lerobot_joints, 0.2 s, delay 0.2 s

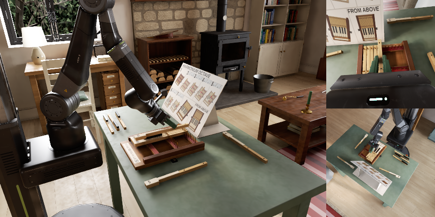R joints 33 35 112 109 22 47, 486 -162 91, 70 -4 -71, -5 -100 1, 11. Torso joints 431. Base. Camera 14 -1006 581, 42 82 -39, 89 -46 -3
{"j1.pos": 33.4, "j2.pos": 34.8, "j3.pos": 112.0, "j4.pos": 108.9, "j5.pos": 21.9, "j6.pos": 46.7, "grip.pos": 10, "t1.pos": 430.8, "forward.pos": 0.0, "left.pos": 0.0, "turn_left.pos": 0.0}

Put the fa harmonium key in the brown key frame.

{"j1.pos": 34.3, "j2.pos": 35.3, "j3.pos": 111.6, "j4.pos": 107.3, "j5.pos": 22.7, "j6.pos": 47.2, "grip.pos": 0, "t1.pos": 430.8, "forward.pos": 0.0, "left.pos": 0.1, "turn_left.pos": 0.0}
